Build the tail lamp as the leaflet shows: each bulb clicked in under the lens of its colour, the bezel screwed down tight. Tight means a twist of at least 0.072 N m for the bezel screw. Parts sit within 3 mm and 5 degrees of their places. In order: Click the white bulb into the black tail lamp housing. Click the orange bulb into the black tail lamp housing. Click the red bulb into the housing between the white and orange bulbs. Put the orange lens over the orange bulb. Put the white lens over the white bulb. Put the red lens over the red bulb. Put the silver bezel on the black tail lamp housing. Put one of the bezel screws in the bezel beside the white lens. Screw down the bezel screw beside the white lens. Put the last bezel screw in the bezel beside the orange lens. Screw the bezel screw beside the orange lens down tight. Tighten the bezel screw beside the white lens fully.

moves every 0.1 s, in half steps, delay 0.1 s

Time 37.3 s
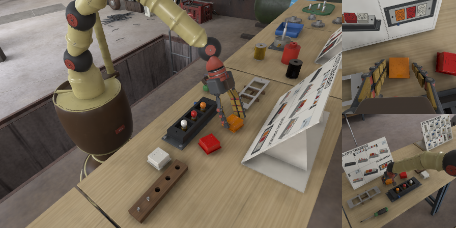C540 R550650412530589466425500434067e447528467

hold
hold
hold
R498494501
R498476501
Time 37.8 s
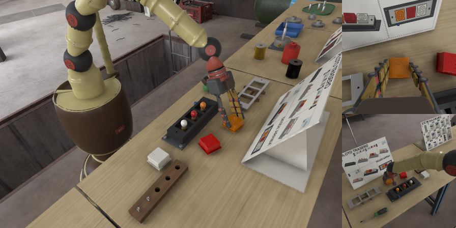C540 R550650412530589466425500434052e447528467

R496452501500500500490
R490422505499498502500
R480408513501496504500
R457414531502492509500
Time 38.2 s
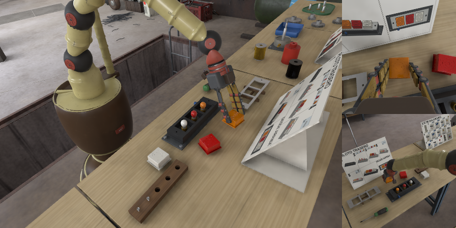C540 R549642412530589466426499433052e443525468

R435434550500488513500
R419462564500486515500
R413486568500486515500
R414510566500486515500
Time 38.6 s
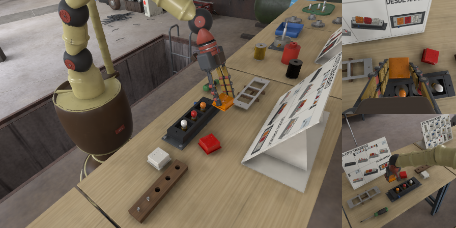C540 R538628421527591468431494428052e431515474

R424526559500488513500
R449538539501494511500
R477542516500498506500
R495528503
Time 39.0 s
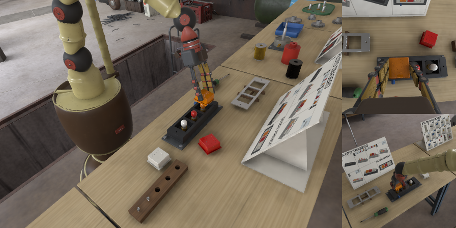C540 R524632433522592469438489423052e423512479

hold
R496496501
hold
hold
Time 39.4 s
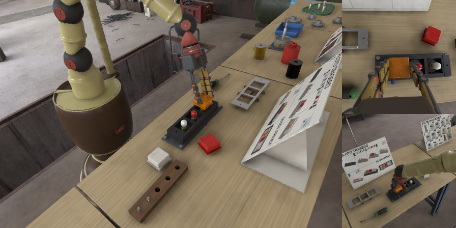C540 R523636433521593469438488422052e424513479

hold
R498500499
R496504499
R496508499
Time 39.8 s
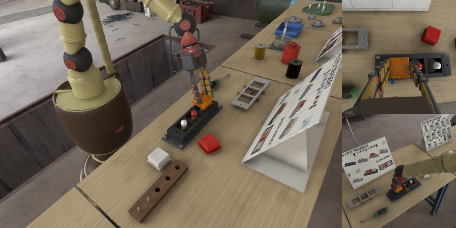C540 R523637433521593469438488422052e425513479

R498508499
R498506499
R500504500
R500502500
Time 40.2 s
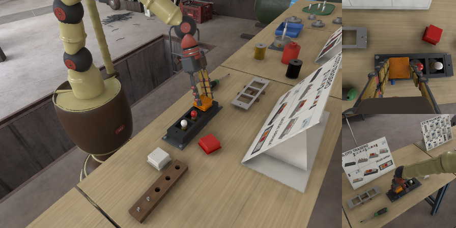C540 R523639433521593469438488422052e426513479

R502498499
R504496499501500498500
R504496499501500496500
R502500499501500490500
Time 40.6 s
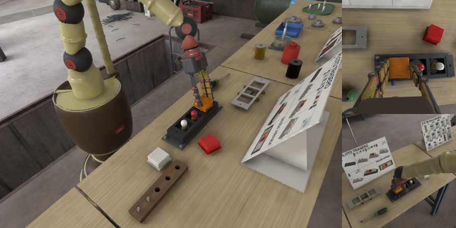C540 R524640433521593469438488422052e427514478

R499502498500500485500
R497502497501500484500
R495504496501500484500
R495506496501500484500
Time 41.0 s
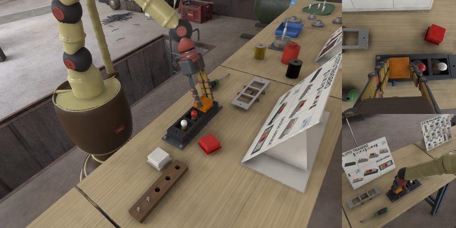C540 R523641433528591470438494422052e424513478

R493504496502502486500
R497502497
R497500497501500498500
R499500498498500499500
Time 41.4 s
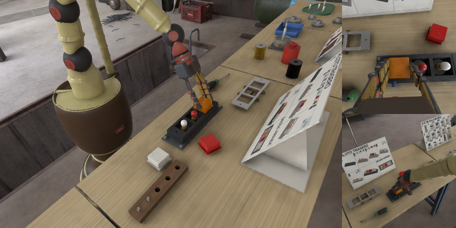C540 R523642433536589472437500422052e421512478

hold
hold
R498496499500500500500
hold
